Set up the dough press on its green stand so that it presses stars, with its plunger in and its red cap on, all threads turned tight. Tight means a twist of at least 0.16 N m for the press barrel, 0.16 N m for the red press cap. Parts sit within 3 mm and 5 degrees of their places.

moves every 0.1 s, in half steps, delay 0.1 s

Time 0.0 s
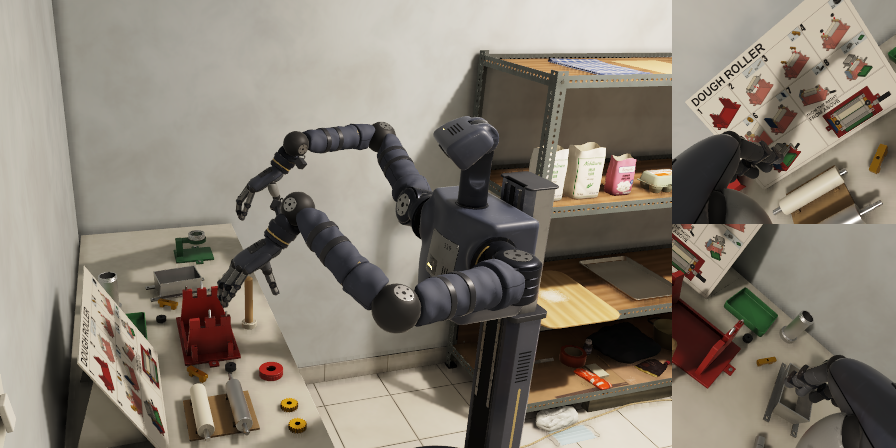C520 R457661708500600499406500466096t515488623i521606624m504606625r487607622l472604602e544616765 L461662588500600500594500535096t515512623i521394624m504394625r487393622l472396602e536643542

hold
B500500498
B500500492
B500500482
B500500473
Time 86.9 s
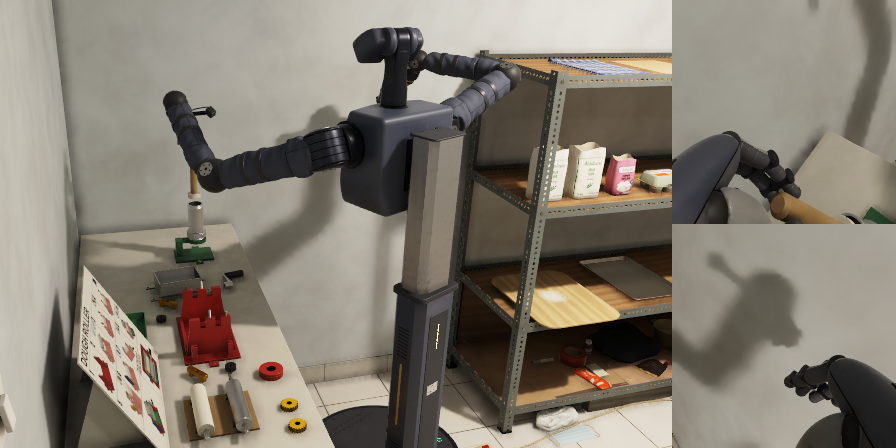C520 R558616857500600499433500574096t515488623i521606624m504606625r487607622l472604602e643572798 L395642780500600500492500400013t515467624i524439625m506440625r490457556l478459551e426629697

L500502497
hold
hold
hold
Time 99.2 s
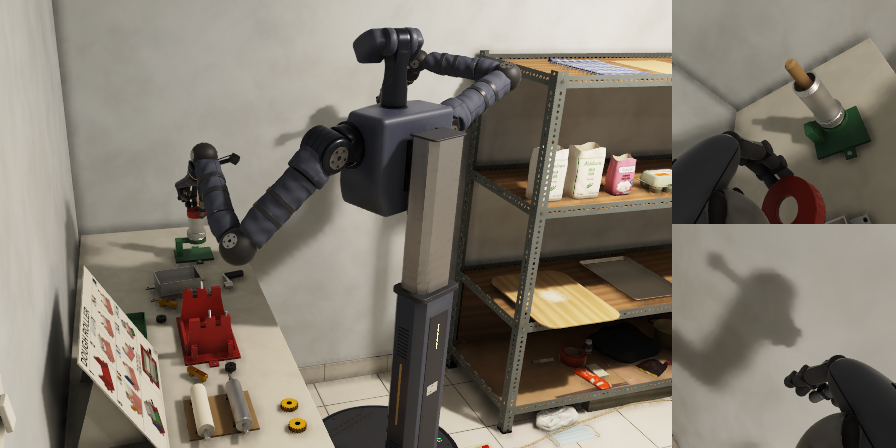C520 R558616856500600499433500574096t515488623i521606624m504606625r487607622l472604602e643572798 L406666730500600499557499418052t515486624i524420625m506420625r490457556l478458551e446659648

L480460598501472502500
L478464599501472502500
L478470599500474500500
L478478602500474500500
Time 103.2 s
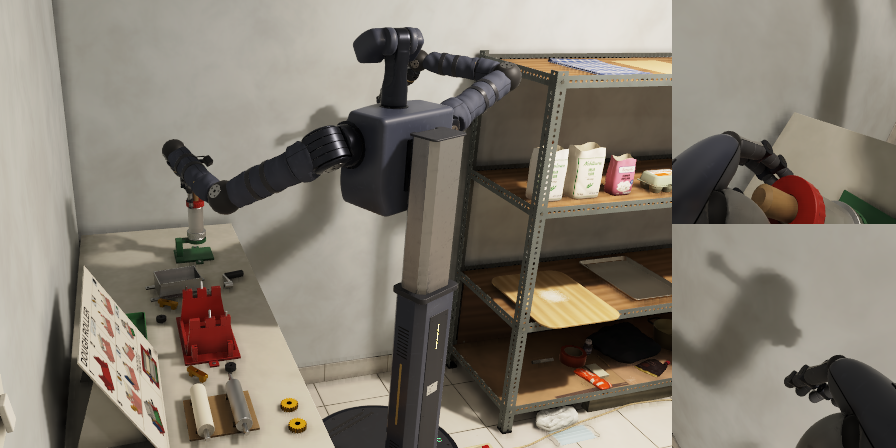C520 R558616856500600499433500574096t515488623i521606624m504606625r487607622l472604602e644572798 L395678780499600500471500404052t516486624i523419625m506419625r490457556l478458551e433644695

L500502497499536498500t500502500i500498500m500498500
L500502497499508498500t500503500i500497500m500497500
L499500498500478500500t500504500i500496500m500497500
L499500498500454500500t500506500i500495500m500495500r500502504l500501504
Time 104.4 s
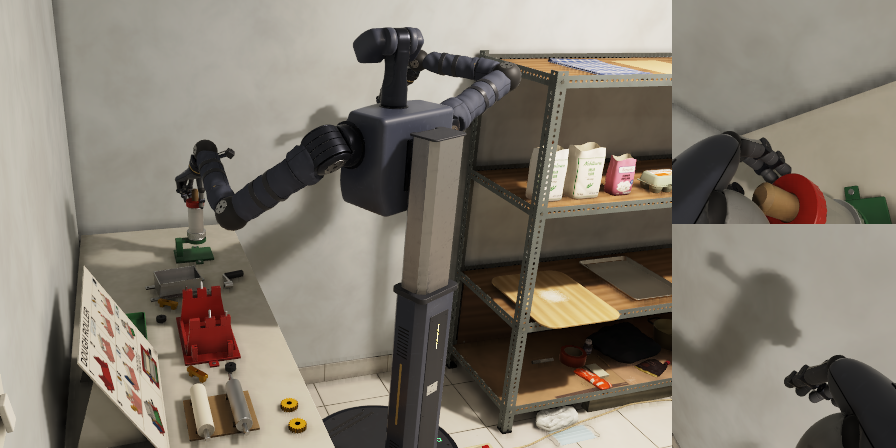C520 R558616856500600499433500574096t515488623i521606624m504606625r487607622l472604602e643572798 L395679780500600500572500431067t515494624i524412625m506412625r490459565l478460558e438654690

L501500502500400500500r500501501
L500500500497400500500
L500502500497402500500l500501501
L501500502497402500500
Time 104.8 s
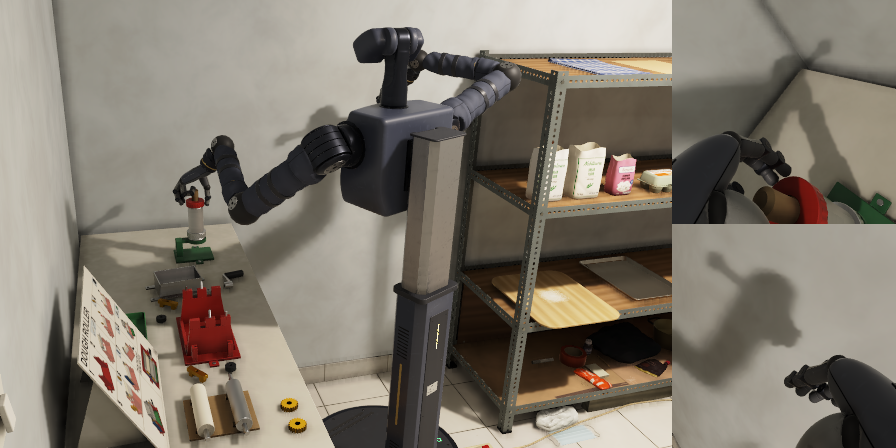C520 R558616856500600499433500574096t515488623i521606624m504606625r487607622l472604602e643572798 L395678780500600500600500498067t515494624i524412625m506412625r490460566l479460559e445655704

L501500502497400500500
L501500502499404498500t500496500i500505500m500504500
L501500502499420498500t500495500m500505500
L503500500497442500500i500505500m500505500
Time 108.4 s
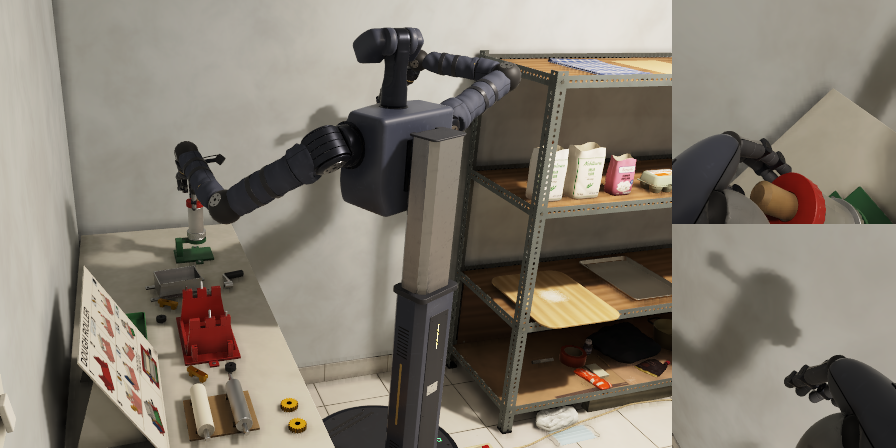C520 R558616856500600499433500574096t515488623i521606624m504606625r487607622l472604602e643572798 L395679780499600500525500403067t515494625i524413626m506412626r490459562l478461556e434649689

L500500503500402500500r500500502
L500500503500400500500r500500502l500500502
L501500502500400500500l500500502
L501500502500402500500r500501501
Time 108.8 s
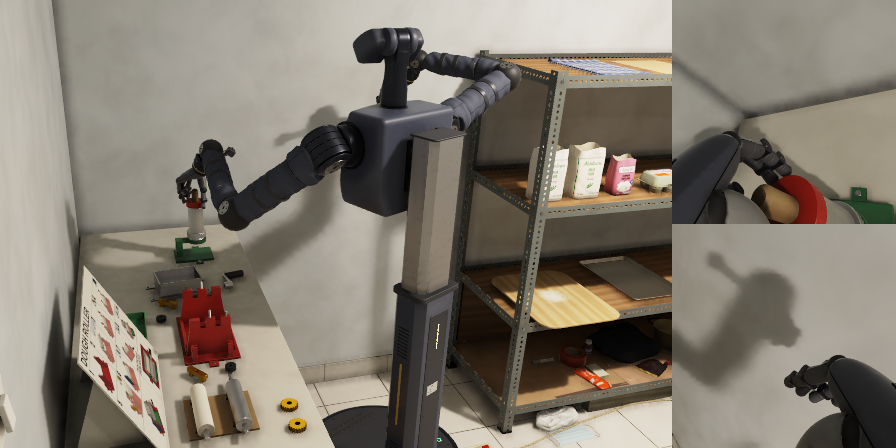C520 R558616856500600499433500574096t515488623i521606624m504606625r487607622l472604602e643572798 L395679780500600500584500446067t515494625i524413626m506412626r490459565l479461558e440655693

L500500500499402498500
L500500500497402500500l500500501
L500500500497402500500
L501500502499400498500
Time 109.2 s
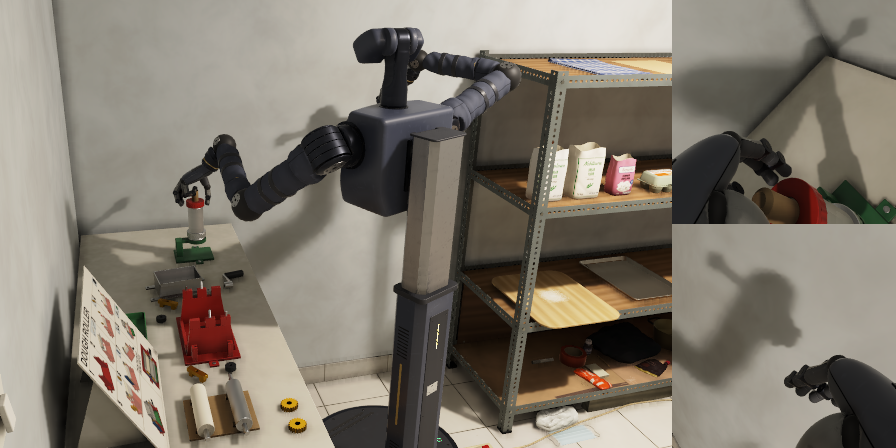C520 R558616856500600499433500574096t515488623i521606624m504606625r487607622l472604602e643572798 L395679780500600501599500517067t515494625i524413626m506412626r490460566l478461559e447654709

L501500502499404498500t500497500i500503500m500504500
L503500500496420498500t500496500i500504500m500505500
L503500500497440500500t500496500i500504500m500505500
L502500499500468500500t500496500i500504500m500505500
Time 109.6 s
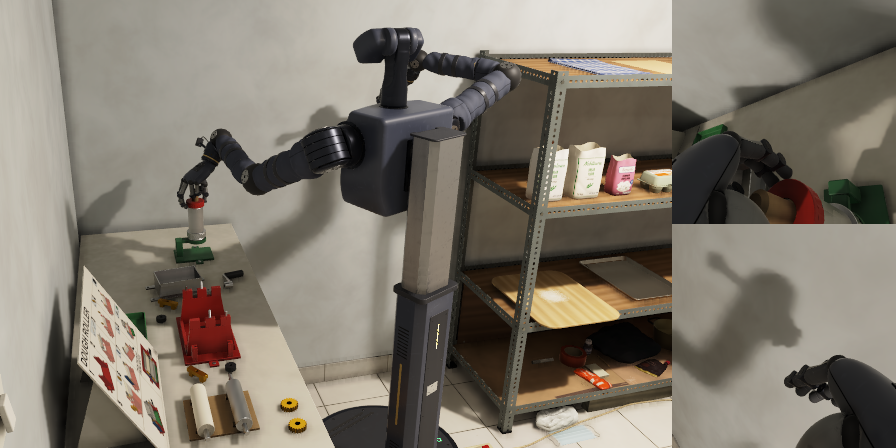C520 R558616857500600499433500574096t515488623i521606624m504606625r487607622l472604602e643572798 L395679780500600500568500573061t515492625i524416626m506416626r490460566l478461560e452641728

Lt500496500i500504500m500505500
Lt500501500i500505500m500505500
Li500505500m500502500
L500498500500504500500i500505500m500500499
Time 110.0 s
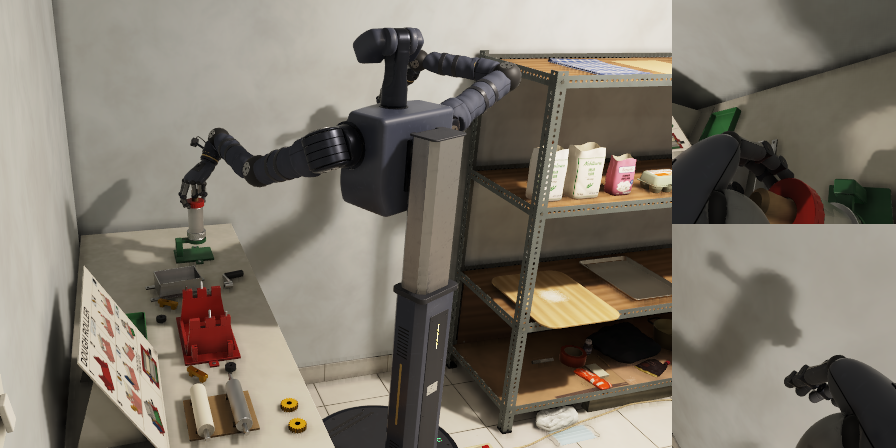C520 R558616856500600499433500574096t515488623i521606624m504606625r487607622l472604602e643572798 L395679780500600500561500579055t515491625i524421626m506421626r490460566l478461560e453636732

L501500502500522500500t500496500i500501500m500503499
L501500502500546500500t501486499i500505499m500507498r500499498l501500498e488550455
L500500500500572500500t501478497i499510498m500511497r500500497
L500500500500590500500t501477497i499512498m500512497r500500497l501500497
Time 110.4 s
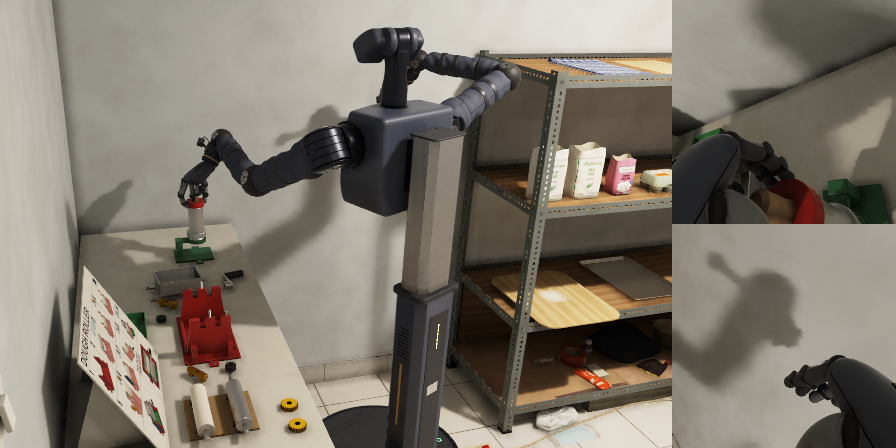C520 R558616857500600499433500574096t515488623i521606624m504606625r487607622l472604602e643572798 L395679780500600500579500562053t515489625i524422626m506421625r490460565l479461559e452642727

L500500497500596500500t501476496i499513498m500514497r500500497
L500500497500596500500i499513498r500500497l500500498
L500500497500598500500t500476496m500513497r500500497l500500498e468526412
L500500497500598500500t499476496r500500497l500500498
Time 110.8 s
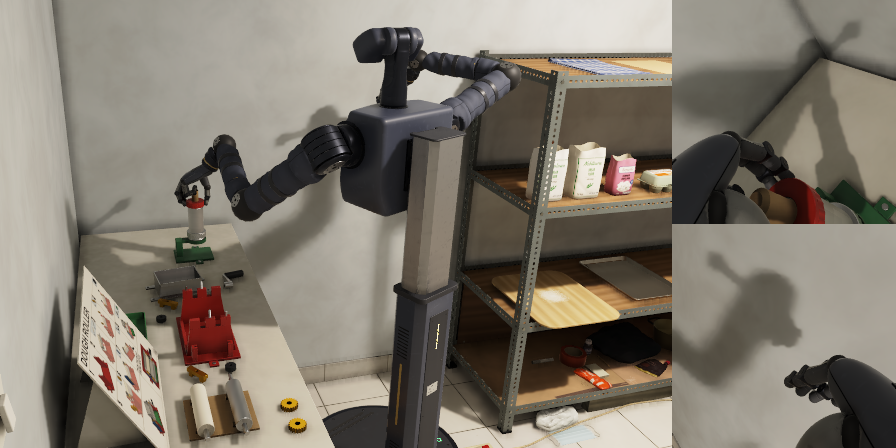C520 R558616857500600499433500574096t515488623i521606624m504606625r487607622l472604602e643572798 L395679781500600499600500494051t517489624i524422625m506422625r490460561l479461556e447654709

L500500497502598499500
L500500497502598499500r500499497l500499498
L499500496502598499500
L499500496500596497500
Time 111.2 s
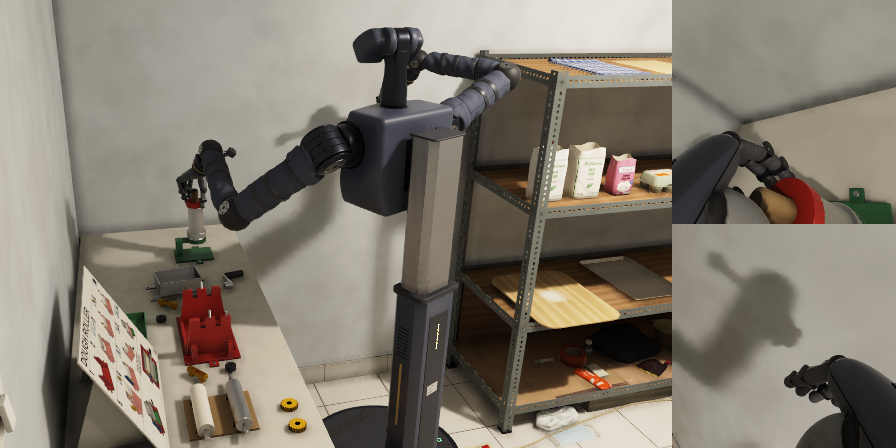C520 R558616857500600499433500574096t515488623i521606624m504606625r487607622l472604602e644572798 L395679781499600499569500428051t516488624i524422625m506422625r491459558l479460553e440655693

L499500496500596497500t498477497r499499499l500499498
L496500495502598499500
L496500495502598499500
L496500495500594500500t499483498i499510499m500511498r500499499
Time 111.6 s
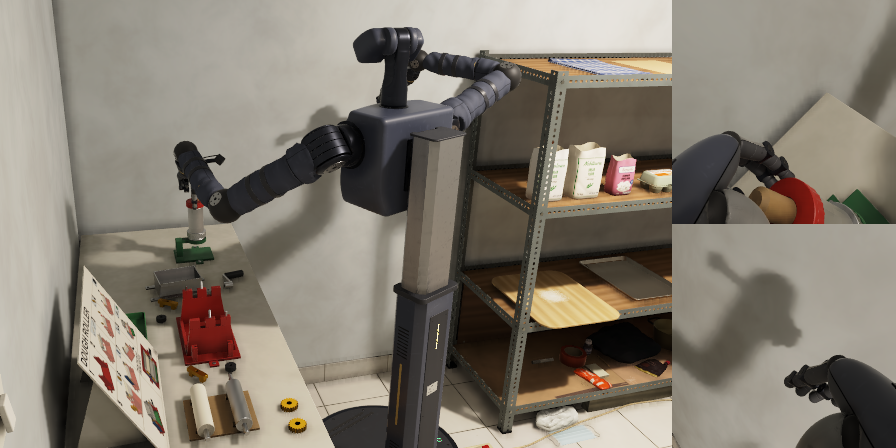C520 R558616857499600499433500574096t515488623i521606624m504606625r487607622l472604602e644572798 L396679781499600500502500400051t516488625i524422625m506422625r490458557l478459551e434649690

L495500497500578500500t500494500i500504500m500504500r501500500
L495500497500558497500t500501500i500499500m500499500l500500501
L495500497499532498500t500502500i500498500m500498500r500501501
L495500497499506498500t499503500i500497500m500497500
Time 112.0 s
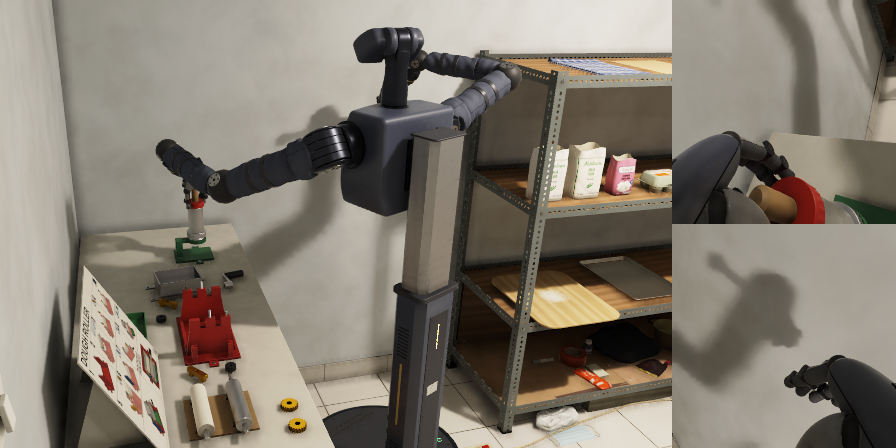C520 R558616857499600499433500574096t515488623i521606624m504606625r487607622l472604602e643572798 L395679781499600501452500412055t517489625i525420626m506420626r491458557l478459552e432638701

L497500497499478498500t499504500i500497500m500497500
L500500497500454500500t499504500i499493500m500493500r500500502l501502502
L499500498500430500500i499493499m500494499r500499504l500501503
L500500500500412500500i499497500m500497500r500501505l500500504
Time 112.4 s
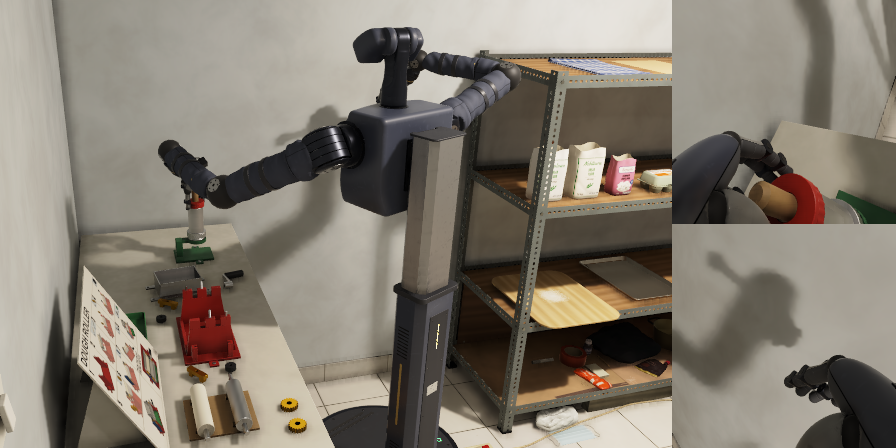C520 R558616856500600499433500574096t515488623i521606624m504606625r487607622l472604602e643572798 L395679780499600500473500404065t516494625i524414626m506414626r490459559l478460553e432641697

L503498500500404500500r500501503l500501503
L503498500502402499500i500501500m500501500r500500502l500500502
L501500502502402499500t500499500r500500502l500500502
L500500503500402500500l501500502
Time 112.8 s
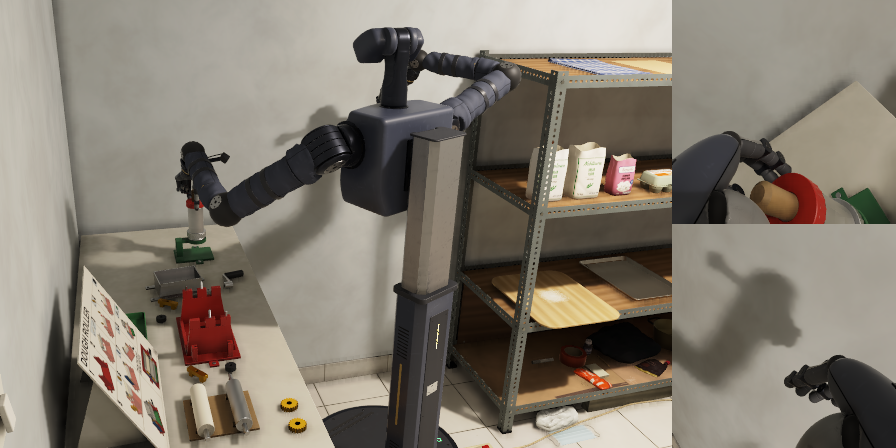C520 R558616856500600499433500574096t515488623i521606624m504606625r487607622l472604602e643572798 L395679780500600500543500410067t515494625i524412625m506413625r490459563l478460557e435650688

L500500503500400500500r500500502
L501500502500400500500r500500502
L501500502499402498500l500500501
L500500500497402500500
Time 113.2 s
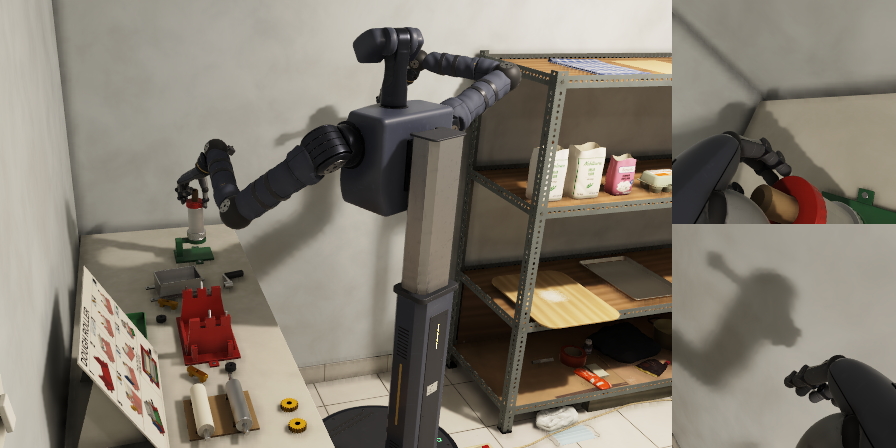C520 R558616856500600499433500574096t515488623i521606624m504606625r487607622l472604602e643572798 L395679780500600501593500462066t515494625i524412625m506413625r490460565l479460559e441655695

L500500500497400500500
L501500502499400498500
L501500502499402498500
L503500500497406500500t500497500i500505500m500504500
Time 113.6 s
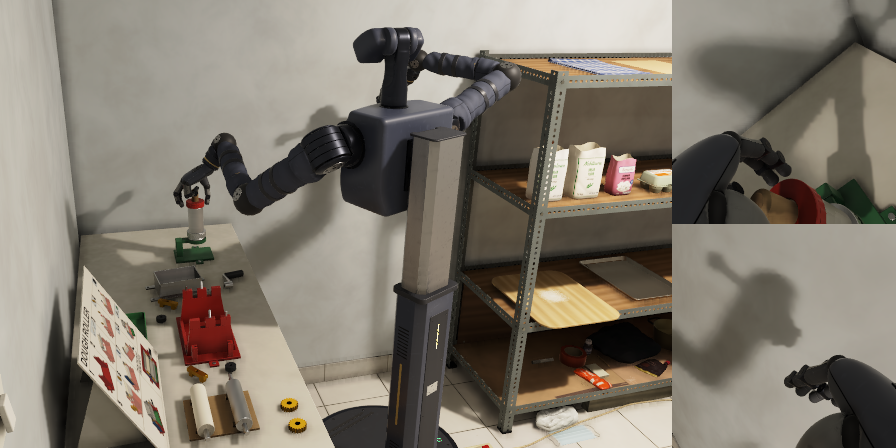C520 R558616856500600499433500574096t515488623i521606624m504606625r487607622l472604602e643572798 L395679780500600501594500535066t515494625i524412625m506413625r490460566l479460559e448652713

L503498500497420500500m500505500
L502498499499440498500t500496500i500505500m500505500
L502500499499468498500t499497500i500505500m500505500
Lt499501500i500505500m500505500
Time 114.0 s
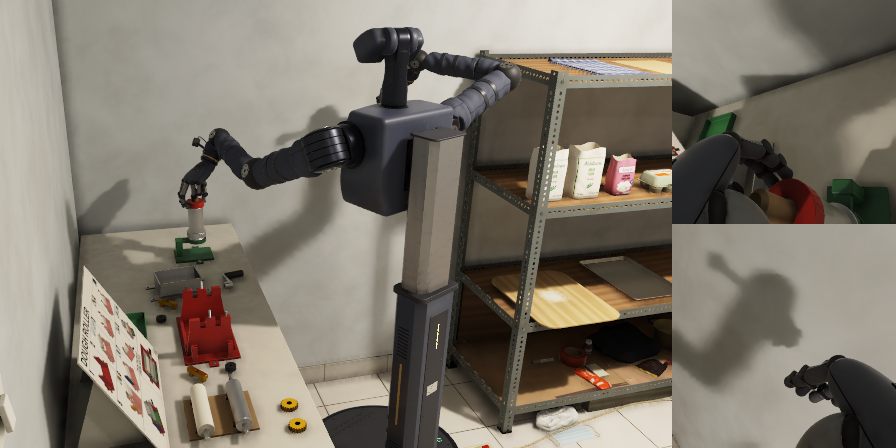C520 R558616857500600499433500574096t515488623i521606624m504606625r487607622l472604602e643572798 L395679780500600500563500578058t515491625i524418625m506418625r490460566l479460559e452638730

L499500498500498500500t500502500i500505500m500505500
Lt500496500i500501500m500501500
Lt501486499i499505500m500505499r500500498l500500498
Lt502477497i499508499m500508498r500500497
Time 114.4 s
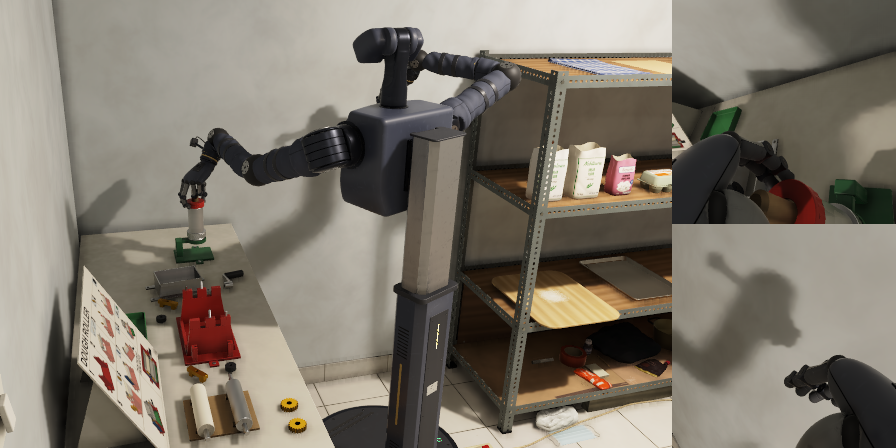C520 R558616856500600499433500574096t515488623i521606624m504606625r487607622l472604602e643572798 L395679780500600500561500579055t515491625i524421625m506421626r490460566l479460559e452635732

Lt502477496i499511498m500510497l501500497
L500500500500512500500t502476496i499514498m500514497r500500497
L499500498500534500500r500500497l501499498
L499500498500560500500l500500498
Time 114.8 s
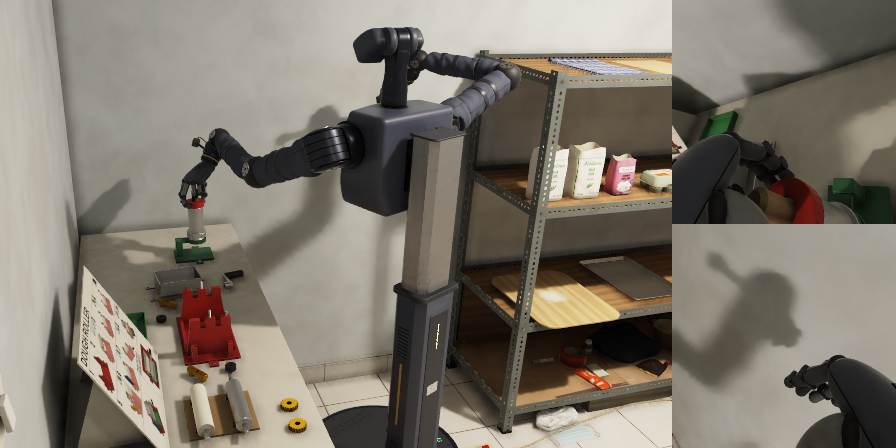C520 R558616856500600499433500574096t515488623i521606624m504606625r487607622l472604602e643572798 L395679780500600499567500575052t515488624i524422625m506421625r490460562l479460556e452637731

L500500500500582500500t501476496r500500497l500500498e477570420
L500500500500594500500
L502500499502596499500t501475496r500499497l500499498
L502500499502598499500
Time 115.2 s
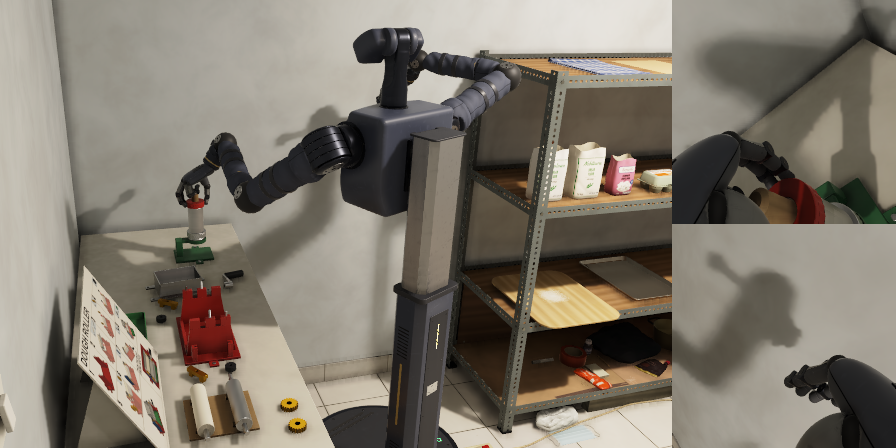C520 R558616856500600499433500574096t515488623i521606624m504606625r487607622l472604602e643572798 L395679780500600499598500521051t516489624i524422625m506422625r491460559l479460554e448651715

L502500499500598500500
L500500497500598500500t500475496r499499498l500499498e466506419
L500500497502598499500
L500500497502598499500
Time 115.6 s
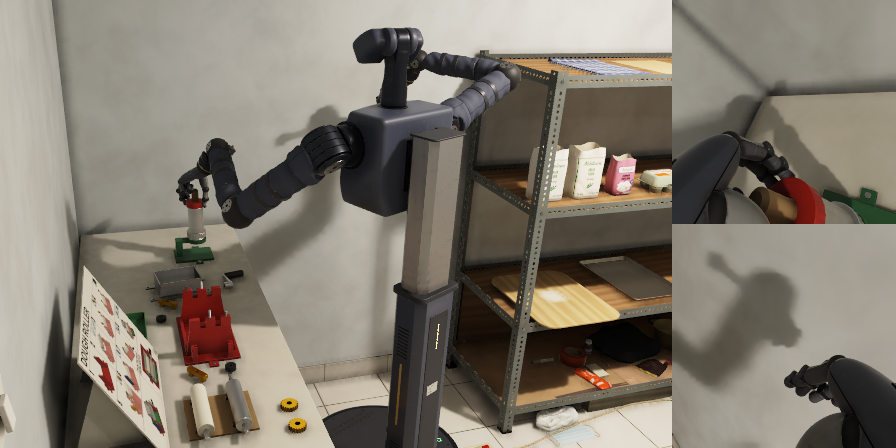C520 R558616857500600499433500574096t515488623i521606624m504606625r487607622l472604602e643572798 L395679781499600499586500450051t516488624i524422626m506422626r490458557l478459552e442656697

L499500496500596497500
L499500496500596497500
L499500496500598497500
L497500497500598497500
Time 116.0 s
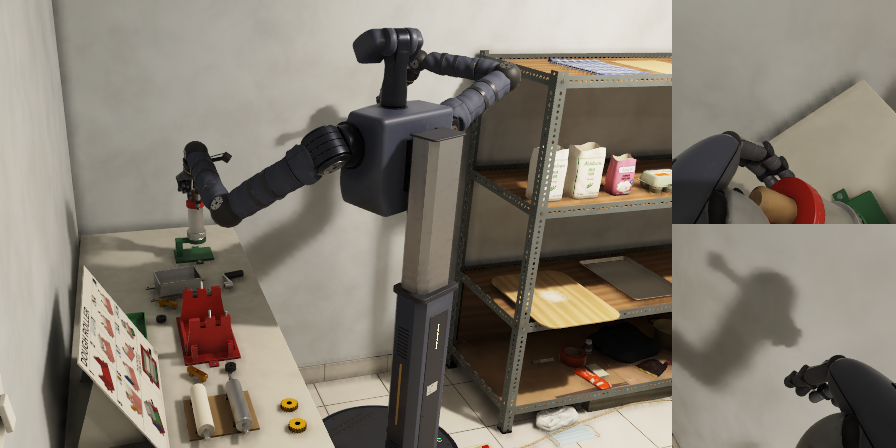C520 R558616857500600499433500574096t515488623i521606624m504606625r487607622l472604602e643572798 L395679781499600499530500405051t516488624i524422626m506421626r490458556l478458551e436651688

L496500495500596497500
L496500495502586499500t499488499i499507499m500507498r500499500
L496500495502570499500t499500500i500501500m500501500r500500499
L496500495499546498500t500502500i500499500m500499500r500501500
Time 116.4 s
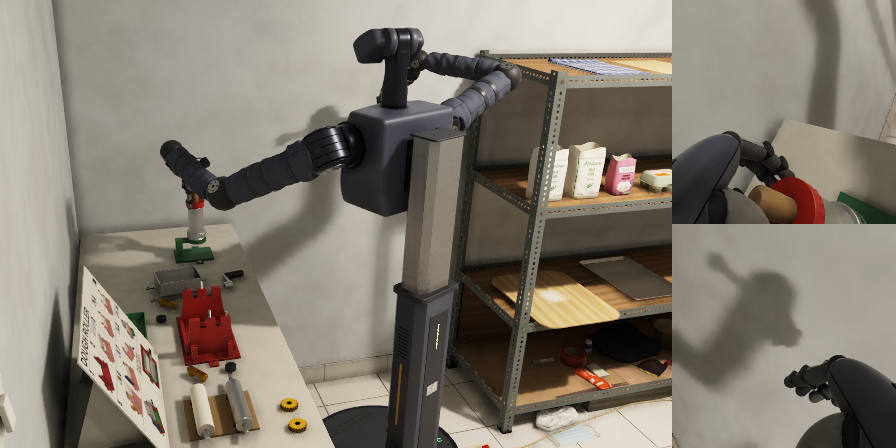C520 R558616857499600499433500574096t515488623i521606624m504606625r487607622l472604602e644572798 L395679781499600501463500407052t516488624i524421626m506421626r490458556l478458551e432642696

L496500498499520498500t500503500i500498500m500498500r500501500
L497500497499492498500t500504500i500497500m500497500
L499500496499466498500t500506500i500493500m500492500r500500502l500501501
L497500497500440500500t499503500i499493500r500499504l501502505
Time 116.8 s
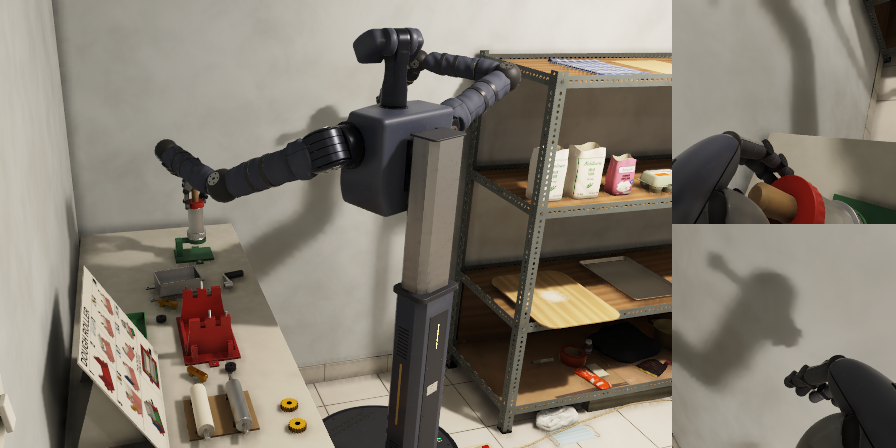C520 R558616857500600499433500574096t515488623i521606624m504606625r487607622l472604602e643572798 L395679780500600500456500410060t516492625i525417626m506417626r490459556l478458551e431638701

L500500500500418500500m500496500r500501505l500501504
L501498502500406500500i499500500m500500499r500501503l501502504
L501498502500404500500r500501505l500501504
L501498502502402499500l501501504
